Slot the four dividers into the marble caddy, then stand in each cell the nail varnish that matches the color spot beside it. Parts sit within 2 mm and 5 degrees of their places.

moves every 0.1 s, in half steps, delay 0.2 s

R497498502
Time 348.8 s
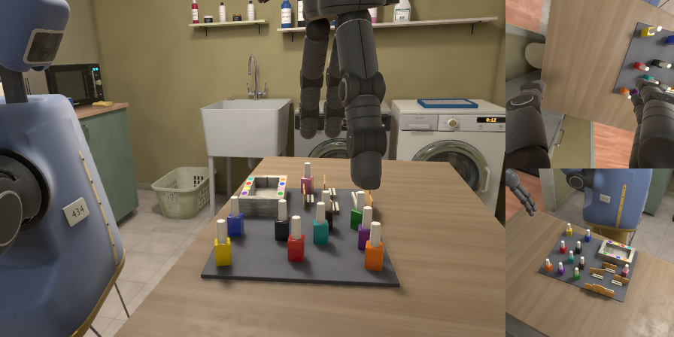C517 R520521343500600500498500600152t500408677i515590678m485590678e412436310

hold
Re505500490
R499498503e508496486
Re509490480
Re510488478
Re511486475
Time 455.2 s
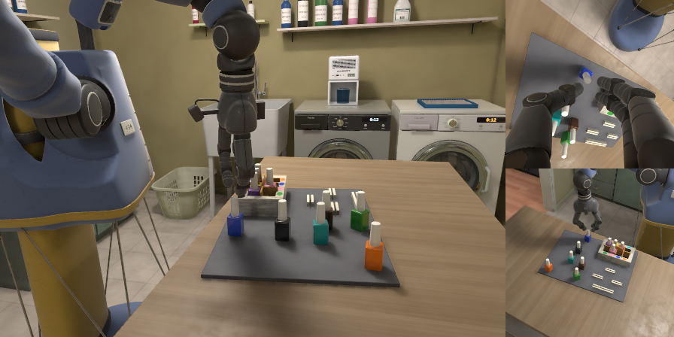C517 R491559421496599513476486596021t500478676i515522678m485521678e393449368

R497526502
R499516503
R499506503
hold
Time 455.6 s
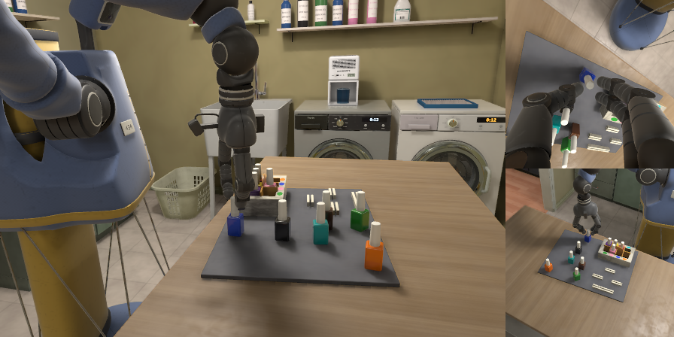C517 R491565421497599513476487596021t500478676i515522678m485521678e395452366

hold
Rt500503500i500496500m500496500
Rt500504500i500495500m500495500
hold
Rt500504500i500495500m500495500
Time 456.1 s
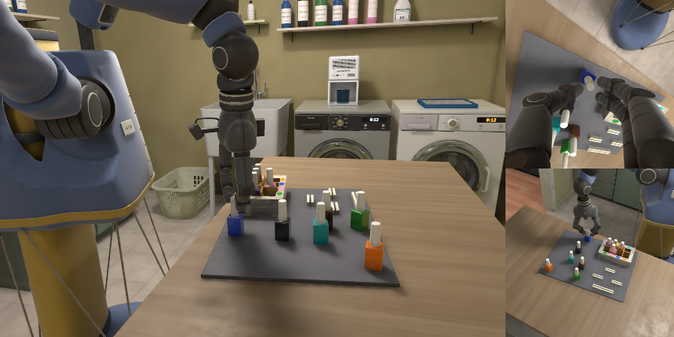C517 R491565421497599513476487596019t500479676i515520678m485520678e395452366

Rt500504500i500496500m500496500
Rt500500501i500499500m500499500
R497498502t500502499i500498499m500498499
Rt500504498i500496498m500497498
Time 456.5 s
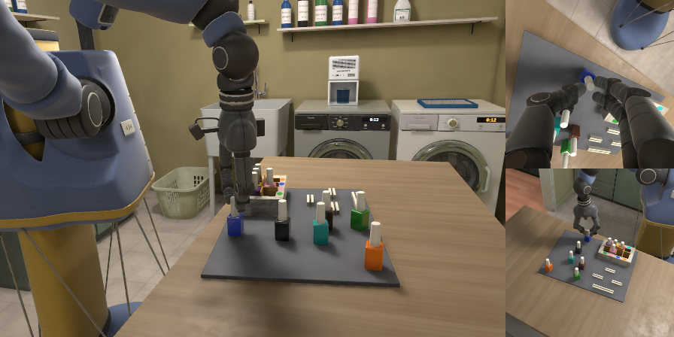C517 R491565421497599513477487596009t500483676i515516678m485514678e395452366

hold
R499496503t500505498i500495498m500497499
R499492503t500504499i500496499
R499484503
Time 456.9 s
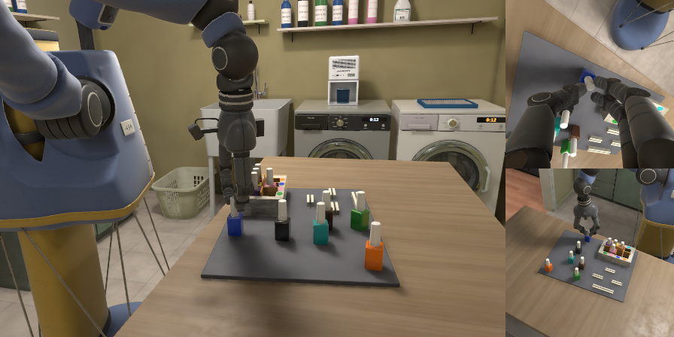C517 R491565421497599513477487596007t500484676i515515678m485512676e395453366

R498472504
R502448511i500495499
R507426519
R515416540
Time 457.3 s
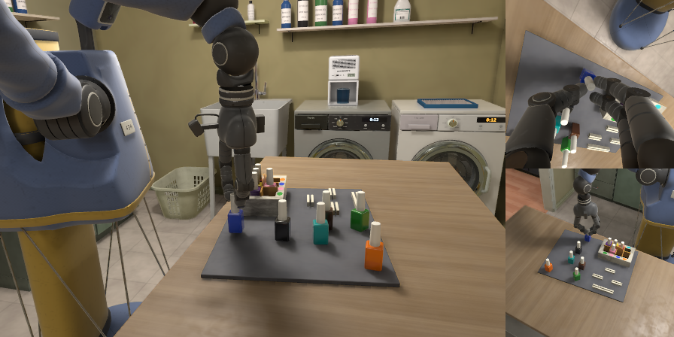C517 R491562421497599513476487596005t500485676i515515678m485511676e394450368

R525418560500498500500
R534430575
R538444587503498501500
R541462595503496501500
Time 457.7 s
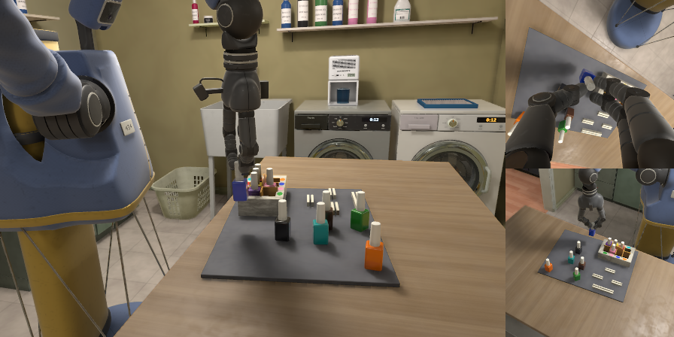C517 R495545430497599512476487596005t500485676i515515678m485510676e398438377

R545474597
R543488598502498499500
R541502595503498498500
R533518578503498498500e572520503
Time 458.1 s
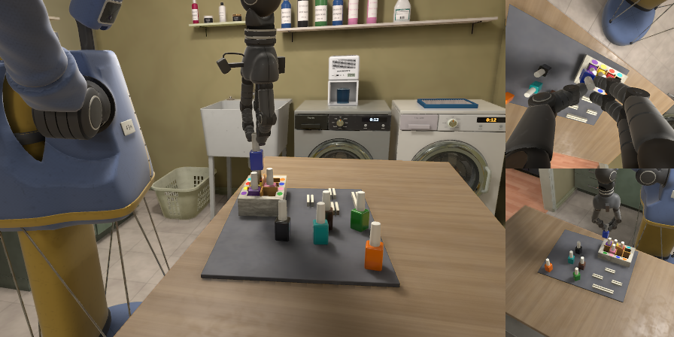C517 R505538449496599512474487596005t500485676i515515678m485510676e412429388

R525530557e567538487
R513544529e549538480
R503548512e528530481
R496538505t500504499i500494498
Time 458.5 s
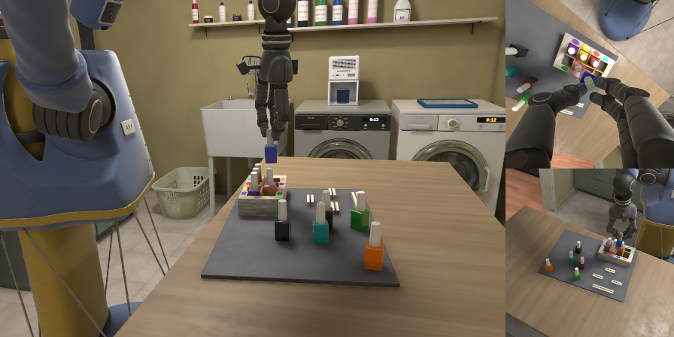C517 R512543464496599513473487595005t500485676i515515678m485510676e425432390

R497524502
R498510501
hold
hold
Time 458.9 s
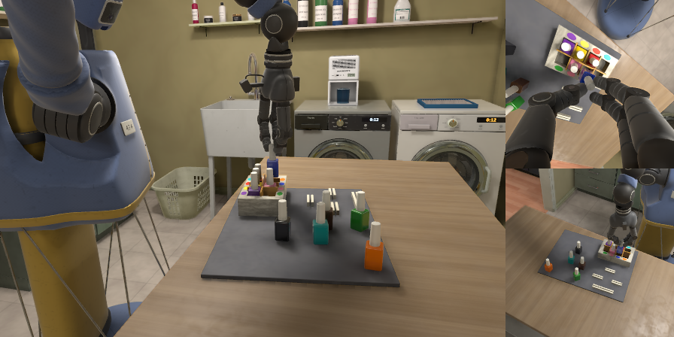C517 R512551465496599513473486595005t500485676i515515678m485510676e428435388

hold
R494500501501502502500
R490504503500506504500
R492506502
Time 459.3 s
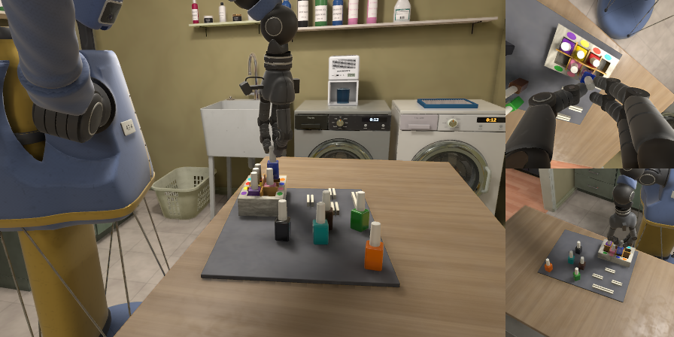C517 R512551464496599514473486595005t500485676i515515678m485510676e427436388

R497506502
R498508501
R497508502
hold
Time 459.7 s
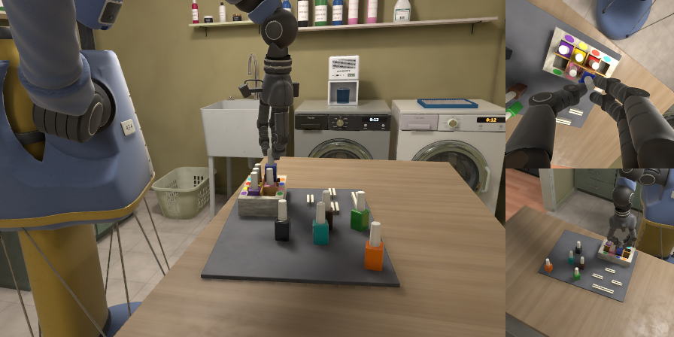C517 R511554464495599514476485596005t500485676i515515678m485510676e428436387

hold
R499496503
hold
R499498503
R497504502
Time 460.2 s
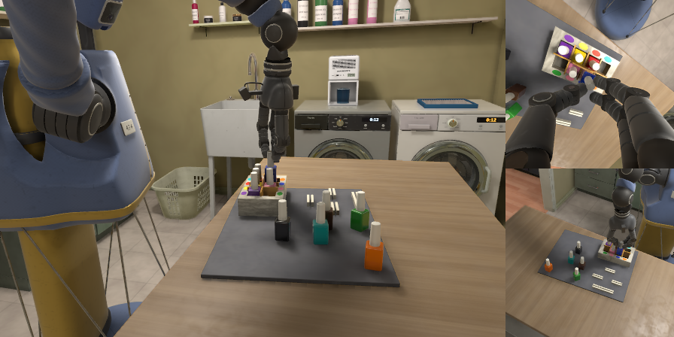C517 R511554465495599514476485596005t500485676i515515678m485510676e429436387

R498510504
R499520503
R501526502
R498524501
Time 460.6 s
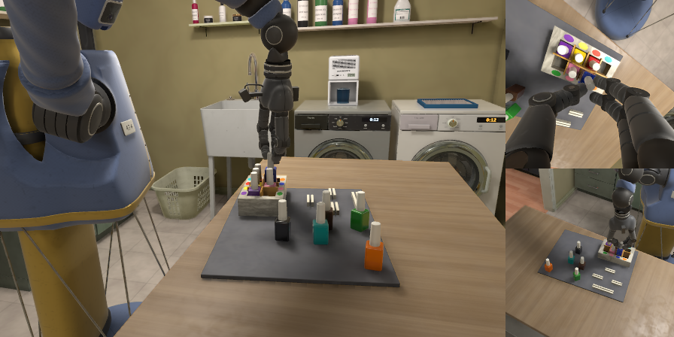C517 R511556465495599514476485596005t500485676i515515678m485510676e430437387

R498520501
R499514503
R499510503
hold
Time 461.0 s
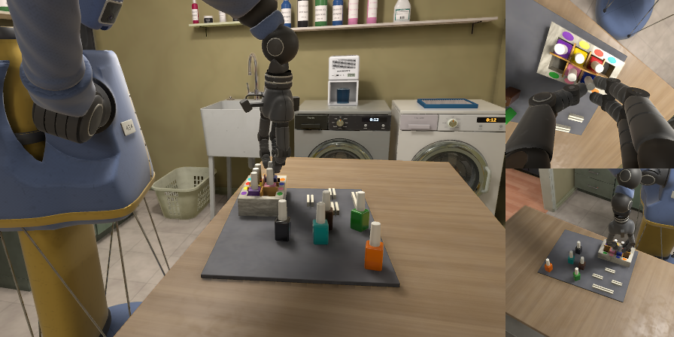C517 R511562465495599514476485596005t500485676i515515678m485510676e433439387

hold
R498502501t500503499i500495498m500499500
Rt500501500i500498500
R497502502t500499500i500501500m500501500
R497504502t500497500i500502500m500503500
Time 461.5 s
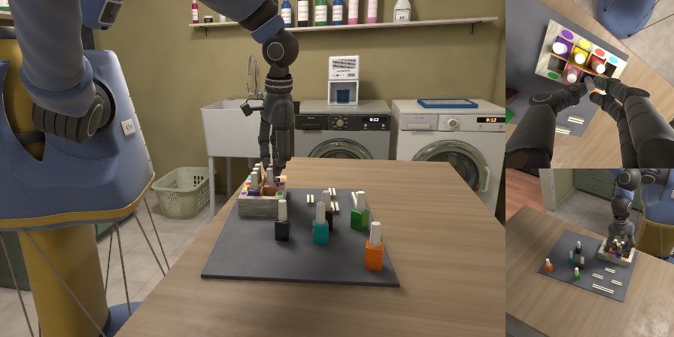C517 R511563465495599514476485596005t500485676i515515678m485510676e433439386

Rt500496500i500503500m500505500
R498500501t500495500i500504500m500505500
R498486501
R498472501t500498500m500503501
R497460499500498500500m500503502
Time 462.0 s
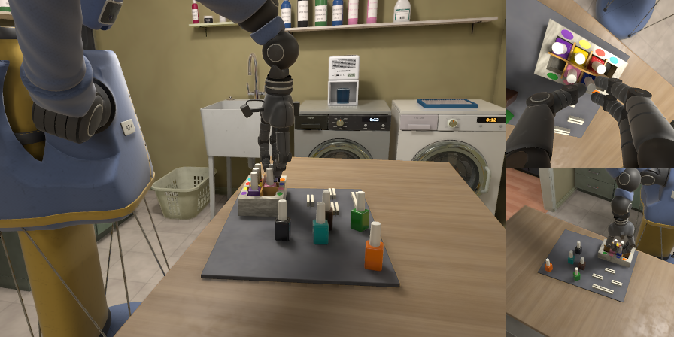C517 R511563465495599514476485596013t500481676i515519678m485515676e433439386

R501460495500496500500t500499501m500503502
R510466473500486500500m500503501
R518476449497474499500
R525484426499464498500
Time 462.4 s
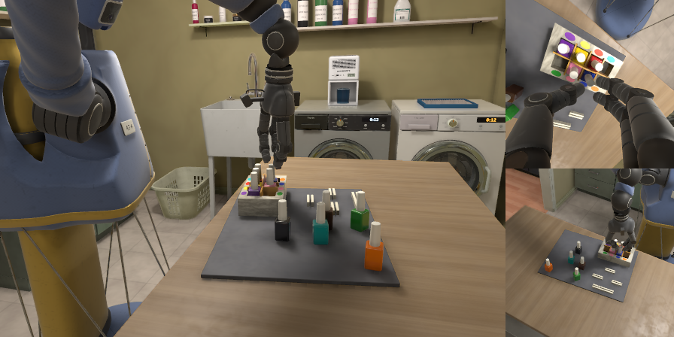C517 R512556463495599514473485595017t500479676i515520678m485518678e429437387

R532488413499456498500
R533492403499454498500e501492509
R534494402497452499500e514506501
R534498402497452499500e522518494
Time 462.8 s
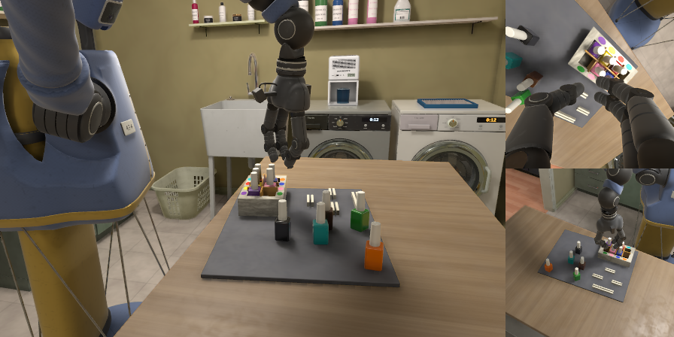C517 R518553447492599513448485584018t500479677i515520678m485519678e427434388

R534502402497452499500e524508504
R531504409497454499500
R529504417496456498500
R524508432496464498500e525508503
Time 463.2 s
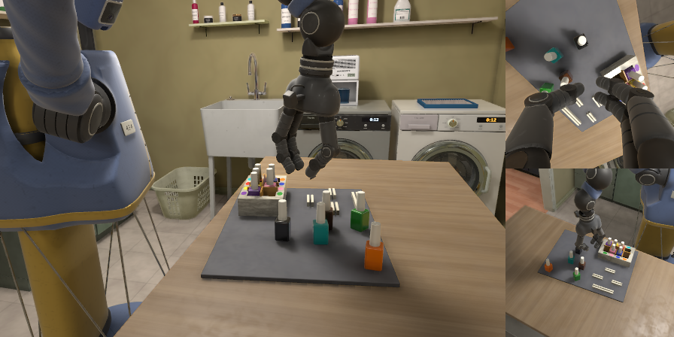C517 R525554426489599510423485562018t500479677i515520678m485519678e430436389

R518512449497474499500e523528484
R509518469499486498500
R503516489499494498500
R498506501
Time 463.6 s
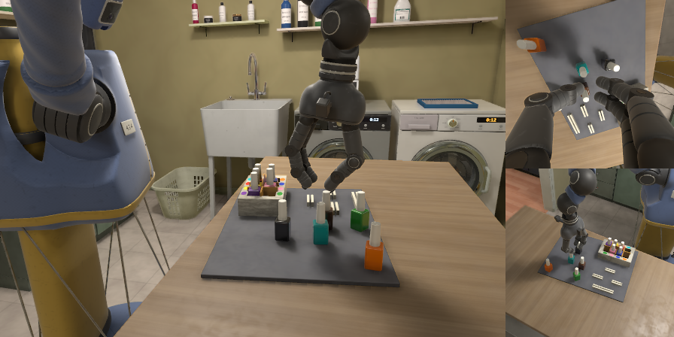C517 R530556412488599506410486542018t500479677i515520678m485519678e434438388

hold
hold
hold
R497506502t500498500i500502500m500502500
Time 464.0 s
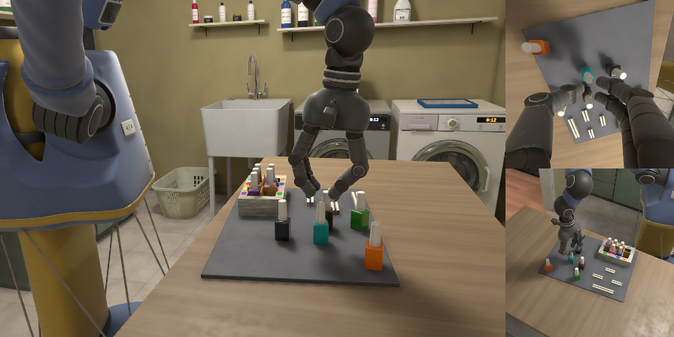C517 R530558411488599506410487541018t500479677i515520678m485519678e434439387

R497514502498502501500
R497524502
R498528504
R497526502
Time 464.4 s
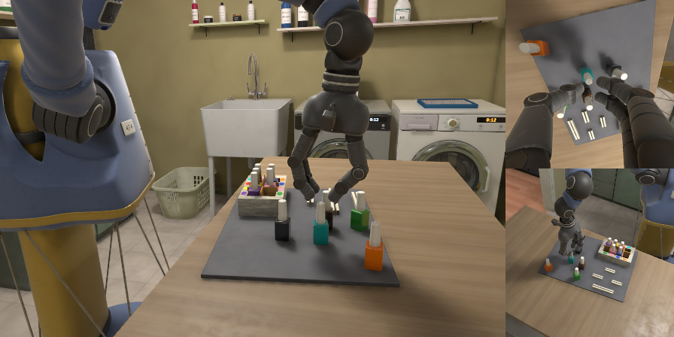C517 R530560411488599505410487542021t500477677i515521678m485521678e435440387

R498516501
hold
R498498504
hold
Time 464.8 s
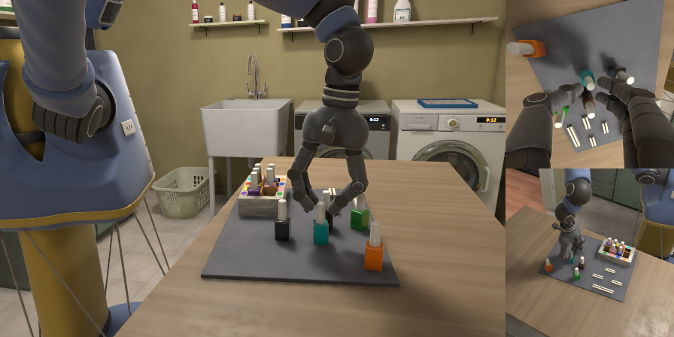C517 R530566411487599505410486542022t500477677i515522678m485521678e436442386

hold
Rt500505500i500495500m500496500
Rm500495500
Rt500506500i500495500m500495500
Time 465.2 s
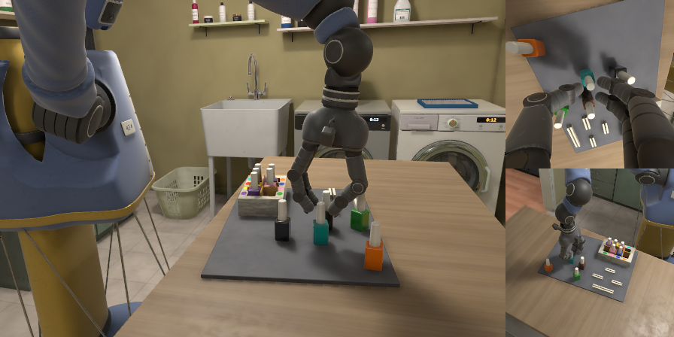C517 R530566411488599505410486542021t500478677i515521678m485521678e436442386

Rt500505500i500494500m500495500
Rt500503499i500498499m500498499
Rt500505498i500496499m500496499
Rt500506497i500496498
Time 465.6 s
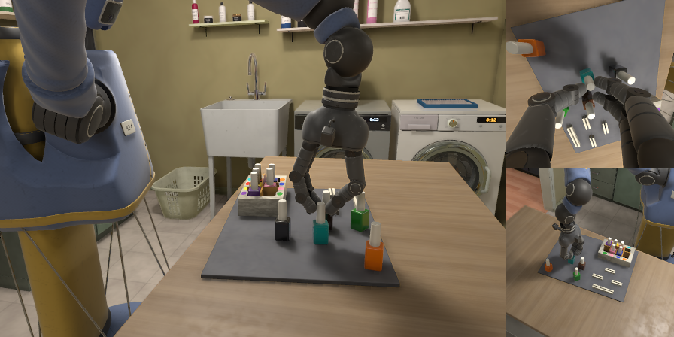C517 R530566411488599505410486542009t500484677i515516678m485515678e436442386

R498494501i500495498m500497499
R498492501
R497482502t500504499i500494498
R496470505
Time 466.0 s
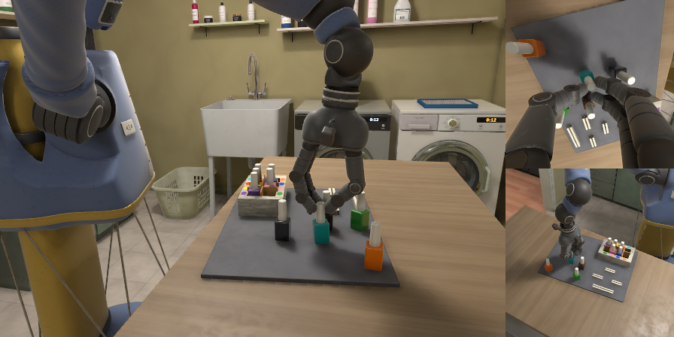C517 R530565411488599505410486542006t500486676i515516678m485512677e436442386

R493448519
R486430534500502500500m500499500
R473424560500504500500
R464428580500506500500
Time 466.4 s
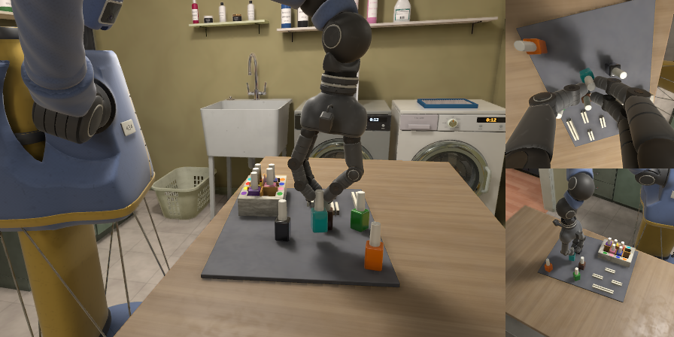C517 R529556414488599506410487542006t500486676i515516678m485512677e433437388

R460442592501506502500e481484507
R458456598501506502500
R454468602501506502500
R454474605503506501500
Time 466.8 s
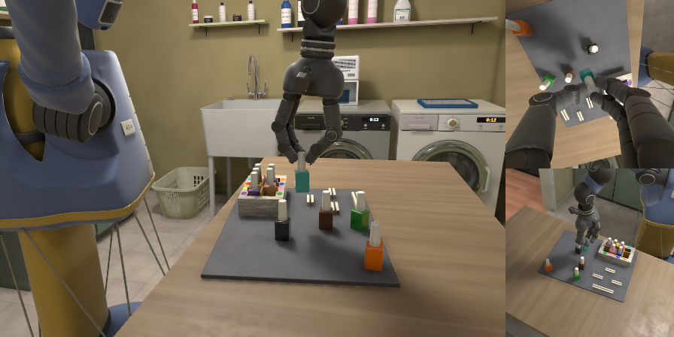C517 R521544432488599506412487546005t500486676i515516678m485511677e427432391

R453480608503506501500
R454486605503508501500
R455490607503508501500
R455496604503506501500
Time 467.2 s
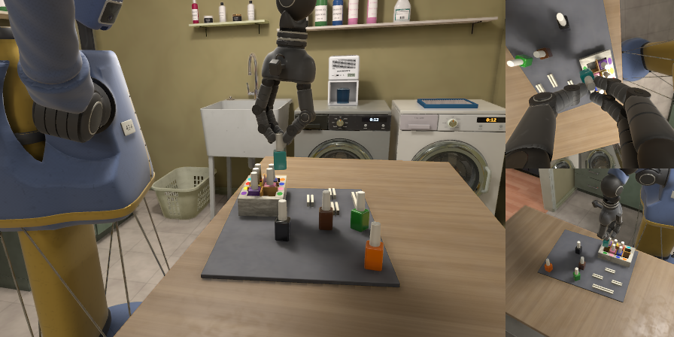C517 R512540454489599506414487550005t500486676i515516678m485511677e426429393

R458502593503506501500e518506503
R467508576e521510497
R477518551503504501500
R485528530
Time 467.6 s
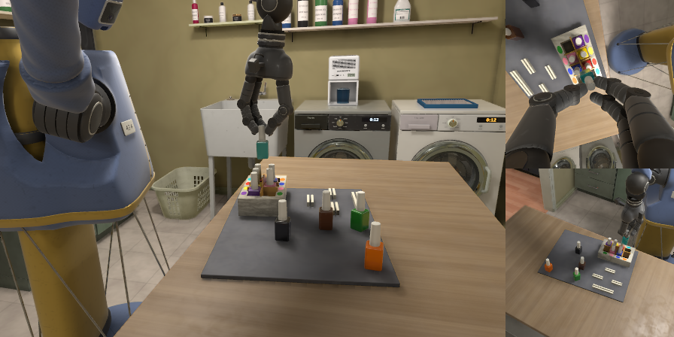C517 R504541473489599507416487554005t500486676i515516678m485511677e429428396

R492544514
R497554507
R499546503
R498528501
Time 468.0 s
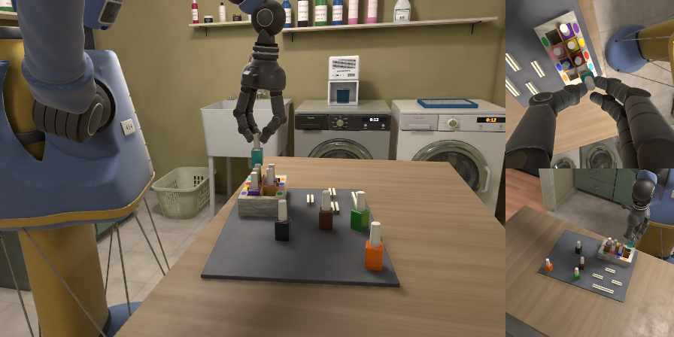C517 R502550477489599507417487554005t500486676i515515678m485511677e434431395

hold
R497500502
hold
hold
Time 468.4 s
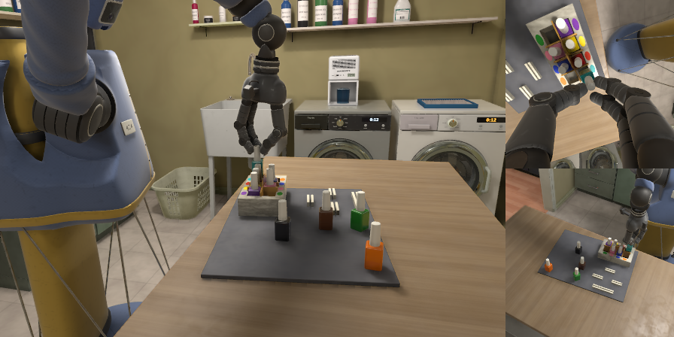C517 R502554477489599508417487554005t500486676i515515678m485511677e436433394

R502500496
R506502491499498503500
R505508492
R502514499
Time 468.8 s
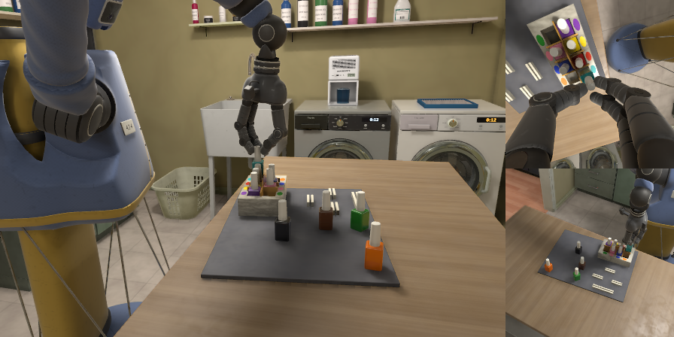C517 R503554476488599508417486554005t500486676i515515678m485511677e437433394

R497520502
R496524505
R498522504
R497518502
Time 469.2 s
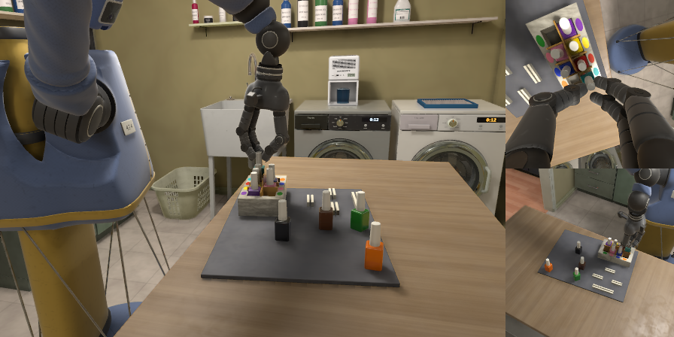C517 R503559476488599508417485554005t500486676i515515678m485511677e439435394

R497514502
R497510502
hold
hold
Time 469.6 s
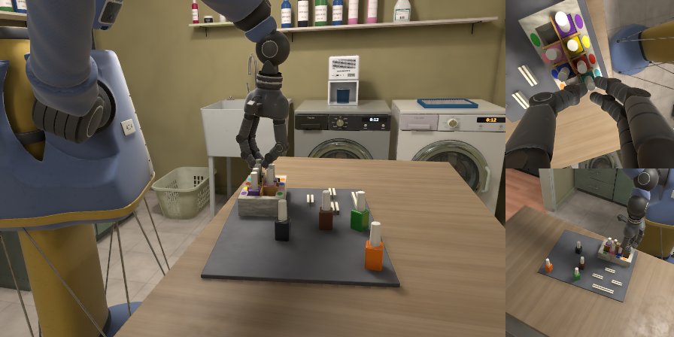C517 R503563476488599508417485554005t500486676i515515678m485511677e441436394

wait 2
R499500503t500502499i500497499
R499502503t500499500i500499500e504512491
R498502501t500498500i500502500m500502500
Rt500497500i500503500m500503500
